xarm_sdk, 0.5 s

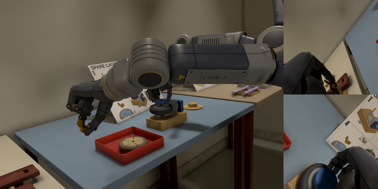R 519 -100 916, 1 0 -100, 100 7 1, 46, tips 14 14 124, 21 76 125, 4 74 125, -13 68 122, -27 70 109. L 488 350 963, 47 17 -86, -86 31 -41, 6, tips 15 -30 124, 16 -59 126, 7 -43 68, -10 -41 60, -22 -41 55. Base. Camera 99 711 1130, 52 -83 -20, -85 -51 -9
right.set_servo_cartesian([519.5, -99.8, 915.8, 179.7, -0.2, 94.0])
right.set_gripper_position(408)
right.move_thumb(13.7, 14.0, 123.9)
right.move_index(20.8, 75.9, 125.5)
right.move_middle(3.8, 74.2, 125.1)
right.move_ring(-12.5, 68.2, 121.7)
right.move_little(-27.1, 70.2, 109.3)
left.set_servo_cartesian([488.3, 349.8, 962.5, -154.7, 16.9, -101.7])
left.set_gripper_position(55)
left.move_thumb(15.1, -29.9, 124.4)
left.move_index(15.6, -59.0, 125.8)
left.move_middle(6.5, -43.4, 68.0)
left.move_ring(-9.7, -41.5, 60.1)
left.move_little(-21.5, -40.6, 54.9)
base.move(0.0, 0.0, 0.0)

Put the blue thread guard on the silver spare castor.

right.set_servo_cartesian([519.5, -99.8, 904.9, 179.6, -0.1, 94.0])
right.set_gripper_position(277)
right.move_thumb(14.6, 28.1, 122.0)
right.move_index(20.3, 66.8, 124.3)
right.move_middle(4.1, 69.3, 123.8)
right.move_ring(-12.6, 68.1, 121.7)
right.move_little(-27.2, 70.0, 109.3)
left.set_servo_cartesian([488.3, 349.6, 962.6, -154.7, 16.9, -101.7])
left.set_gripper_position(0)
left.move_thumb(15.4, -34.1, 123.5)
left.move_index(16.0, -54.7, 124.6)
left.move_middle(6.5, -43.9, 67.6)
left.move_ring(-9.8, -41.4, 60.1)
left.move_little(-21.2, -40.6, 55.0)
base.move(-0.1, 0.0, 0.0)
